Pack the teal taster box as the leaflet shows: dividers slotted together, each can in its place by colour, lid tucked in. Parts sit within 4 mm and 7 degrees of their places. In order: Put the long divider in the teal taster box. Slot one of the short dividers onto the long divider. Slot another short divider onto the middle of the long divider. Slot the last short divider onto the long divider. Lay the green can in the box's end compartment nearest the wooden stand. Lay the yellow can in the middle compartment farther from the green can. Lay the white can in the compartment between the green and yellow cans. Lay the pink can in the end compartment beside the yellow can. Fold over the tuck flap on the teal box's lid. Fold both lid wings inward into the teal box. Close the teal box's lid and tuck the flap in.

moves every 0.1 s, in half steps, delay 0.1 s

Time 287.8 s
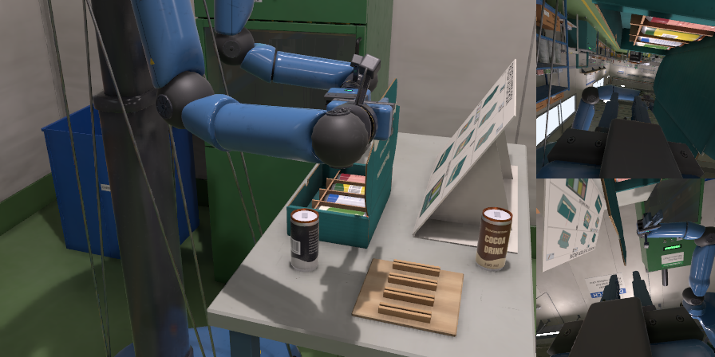C525 R543575492535511593406500535026e464571492 L532604549462516409592496461026e478573607

hold
hold
hold
B496500500
B483500500
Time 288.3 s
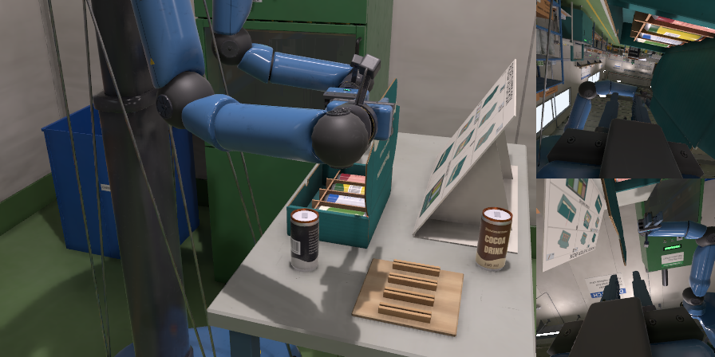C525 R543575492535511593406500535026e464571492 L533603550465511407594500465026e477572607

B467500500
B456500500
B453500500
B458500500
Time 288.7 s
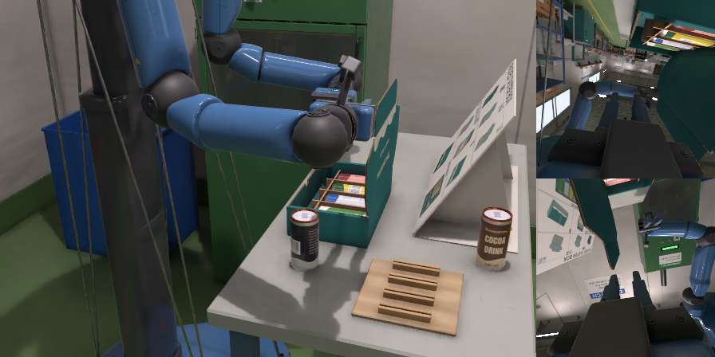C525 R534576496535511593406499535026e453571496 L523603554465511407594500465026e466572611

B472500500
B490500500
hold
hold
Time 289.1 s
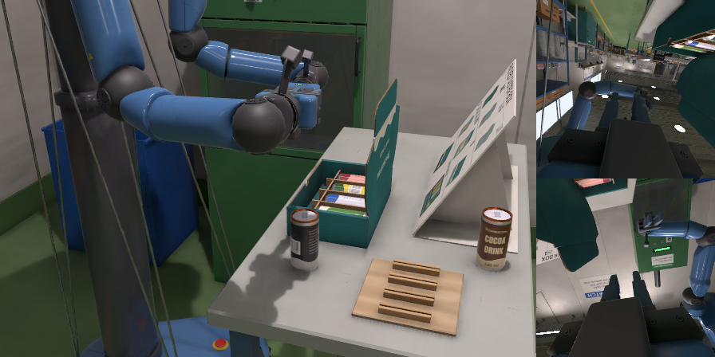C525 R516574502535511593406501535026e440571501 L506602560466511407594498465026e452572616

hold
hold
hold
hold
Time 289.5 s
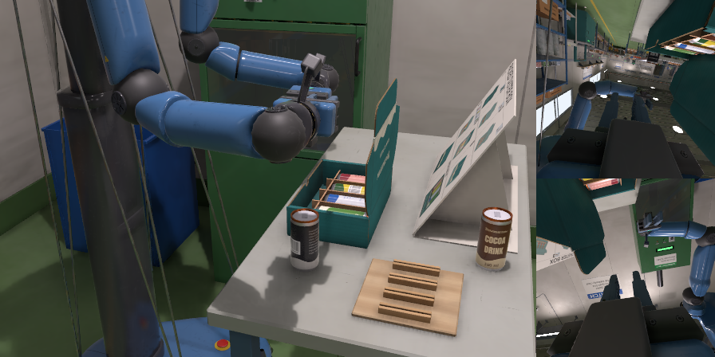C525 R523576500535511593406499535026e442571500 L512603558465511407594500465026e454572615

hold
L507502498499500502500
L510502497
R508502496 L507500498500500500500 B500500500
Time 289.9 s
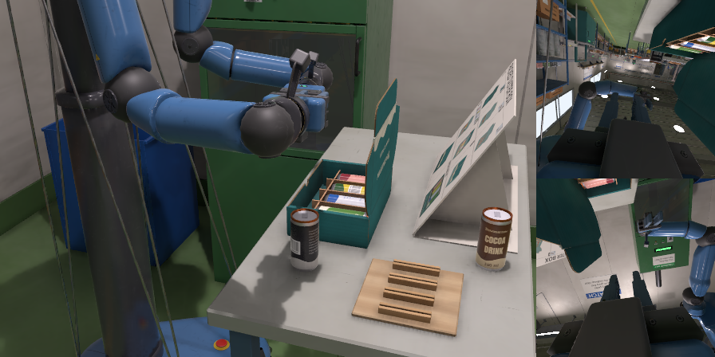C525 R520575501535511593406500535026e441571501 L509603559465511407594500465026e453572615

R513502494 L515492499
R527506490 L532484500
R549514481 L558478499
R572522470 L582472496
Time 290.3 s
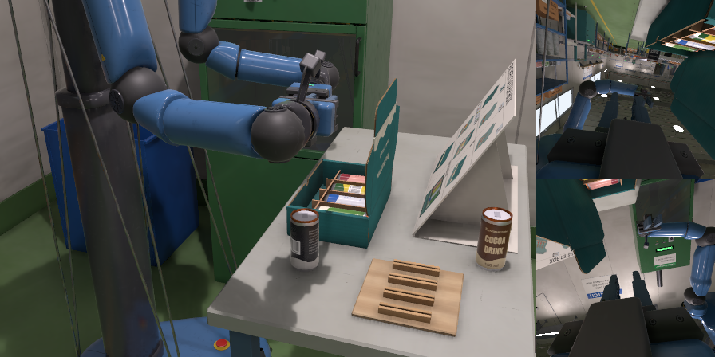C525 R524576499535510593406500535026e444570498 L513601558465511407594500465026e457573615

R582526465 L597470493
R577524467 L600470492
R555516476 L595466495
R530508485 L589464495
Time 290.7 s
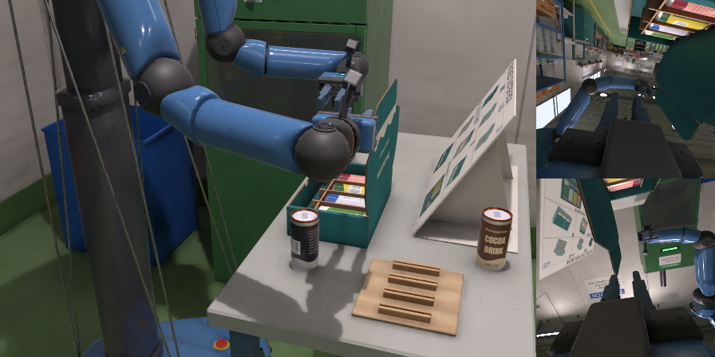C525 R540581493535510593406500535026e458563488 L533595557465511407594500465026e475572615

R510502495 L587464494
L589466493
L590468491
R503500499 L582472488500500500500
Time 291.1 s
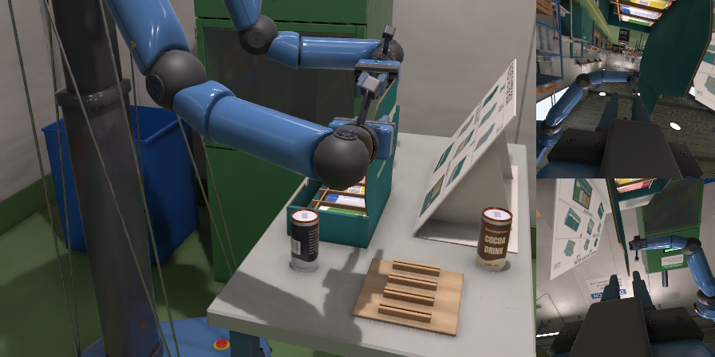C525 R544582491535510593406500535026e462561485 L553587556465510407594500465026e495568614

L563478490
L541486493
L516492497
hold
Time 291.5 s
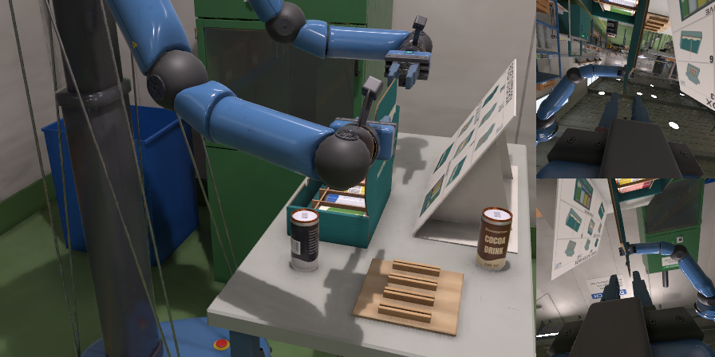C525 R544582491535511593406500535026e462561485 L566583554465510407593500464026e509561613

hold
hold
hold
hold
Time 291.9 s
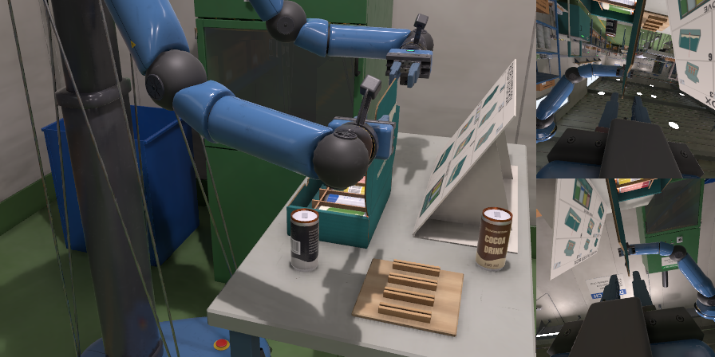C525 R544582491535511593406500535026e462561485 L567582554465510407594500465026e510561613

hold
R500500500
R500500500
hold
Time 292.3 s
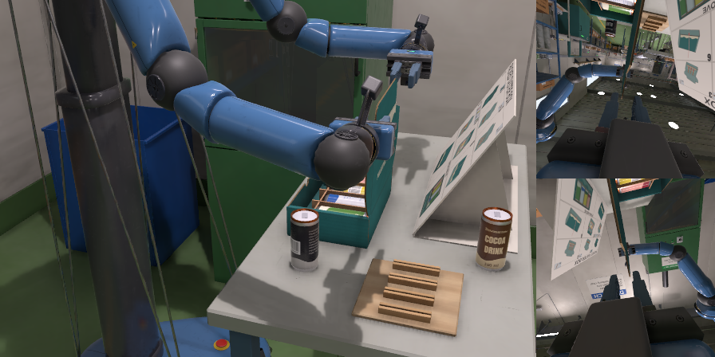C525 R544582491535511593406500535026e462561485 L568582554465510407594500465026e510561613

hold
R499500502 L499500497
R499500515501500498500 L491500489
R499498527499500496494 L484500480499500497494
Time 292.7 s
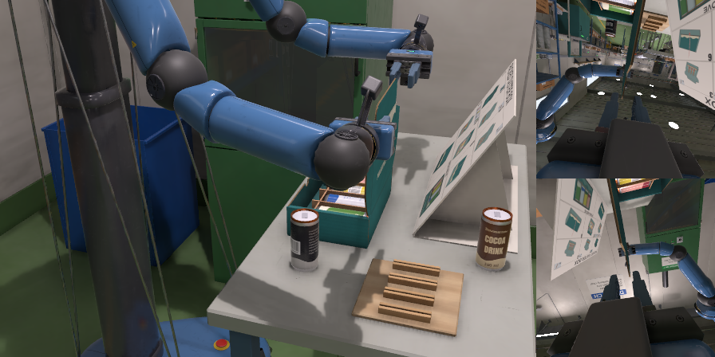C525 R544582491535511593406500535026e462560485 L567582553465510407594500465026e509561613

R503498535 L481500470
R508502539 L481502464
R511502536 L486502468
R510502527 L490502473
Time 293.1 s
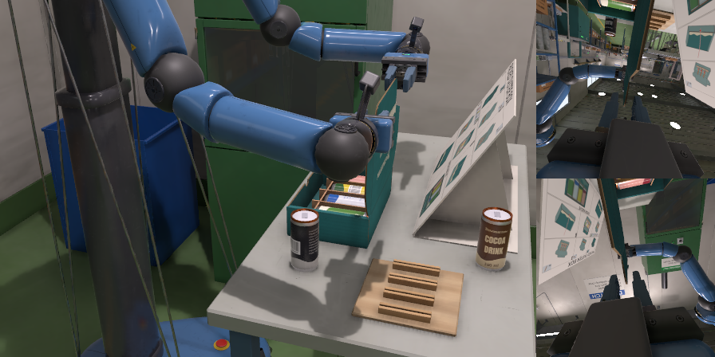C525 R545583499535510593406502535026e461563489 L563583546465510407594498465026e506563611

R506502515 L495502484
hold
hold
L499498502500500500480
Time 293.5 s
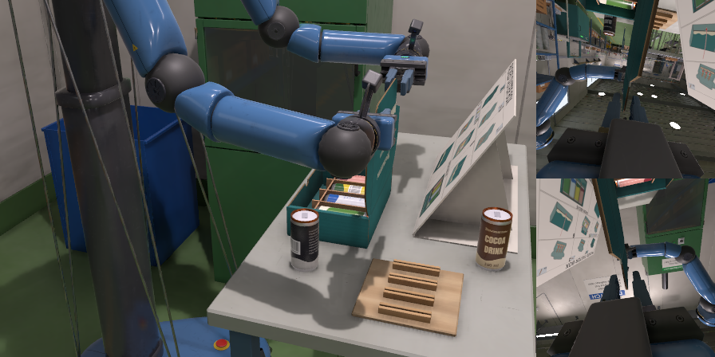C525 R546583502535510593406502535020e460563491 L562583544465510407594499465020e505563609

R500500500500500500480
hold
hold
hold
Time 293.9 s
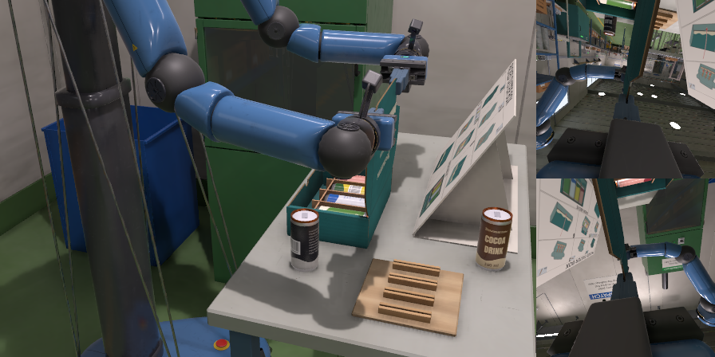C525 R546583502535510593406502535002e461563491 L562583544465510407594498465002e505563609

hold
hold
hold
R497498501
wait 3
R495498502498500495500 L497500501498500495500
R492498504496500488500 L495500502496500488500
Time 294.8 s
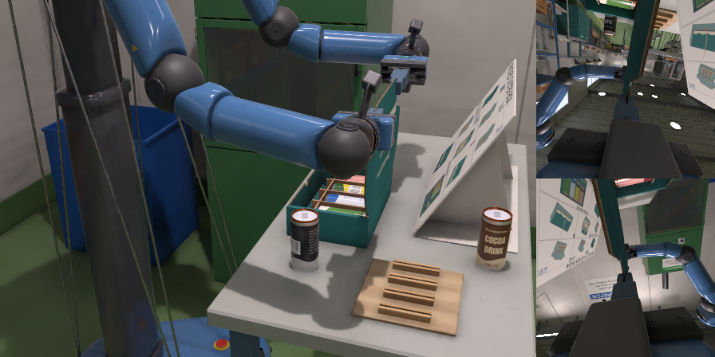C525 R546583502535510593406502535002e460563491 L562583544465510407593498464002e505563609

R488498504493498478500 L490500505492498480500
R483500507491498471500 L483500507488498473500
R480500508488500466500 L480502508486500468500
R480502508488500462500 L480502508485500465500
